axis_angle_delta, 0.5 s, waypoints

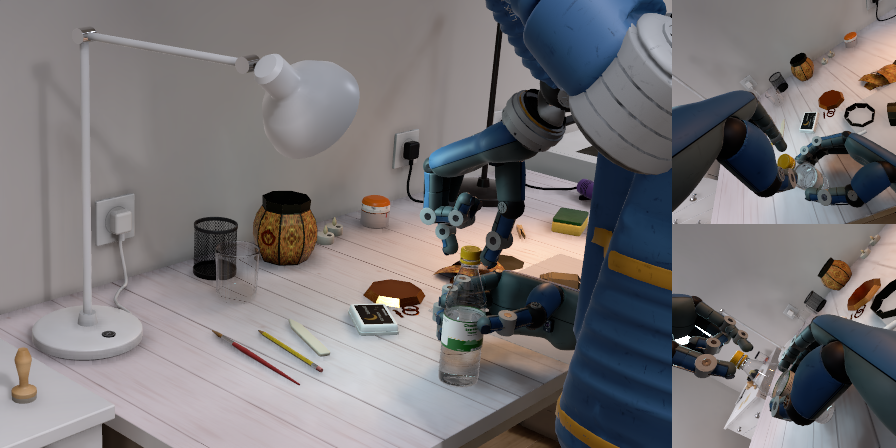R 439 -71 857, 9 100 1, 100 -9 0, 54, tips 26 34 197, 37 114 199, 8 114 200, -22 113 194. L 443 -60 972, 0 1 -100, -100 -5 0, 23, tips 27 -41 198, 28 -109 200, 11 -69 119, -18 -64 106. Camera -443 1266 1528, 62 -71 -32, -74 -67 6

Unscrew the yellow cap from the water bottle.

right position: 0.0 -0.1 -0.5; rotation: -0.92 0.39 -0.05 0.7; gripper: 3.9; thumb: -0.5 3.0 -0.8; index: 0.0 -1.6 -0.3; middle: 0.0 -0.9 -0.3; ring: 0.0 -0.6 -0.2
left position: 0.0 0.1 0.1; rotation: -0.01 0.00 -1.00 55.3; gripper: 2.3; thumb: 0.1 0.1 0.0; index: 0.0 0.0 0.0; middle: 0.0 0.0 0.0; ring: 0.0 -0.1 0.0
